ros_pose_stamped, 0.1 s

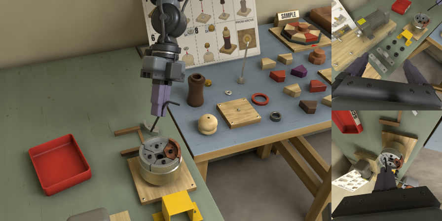R 484 -316 172, 49 35 -80, -87 19 -45, 4. L 611 88 214, 25 -65 -72, -96 -25 -11, 94. Base. Camera 877 140 705, -50 -55 -66, -74 67 0
right_pose: {position: {x: 0.4836, y: -0.3164, z: 0.1715}, orientation: {x: -0.637, y: 0.703, z: -0.035, w: 0.314}}
right_gripper: {position: 0.0041}
left_pose: {position: {x: 0.6107, y: 0.0880, z: 0.2143}, orientation: {x: 0.720, y: -0.583, z: 0.325, w: 0.189}}
left_gripper: {position: 0.0940}
base: {forward: 0.0000, left: 0.0000, turn_left: 0.000}

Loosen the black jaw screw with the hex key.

right_pose: {position: {x: 0.4851, y: -0.2993, z: 0.1741}, orientation: {x: -0.486, y: 0.824, z: -0.008, w: 0.292}}
right_gripper: {position: 0.0000}
left_pose: {position: {x: 0.6108, y: 0.0882, z: 0.2144}, orientation: {x: 0.720, y: -0.583, z: 0.325, w: 0.189}}
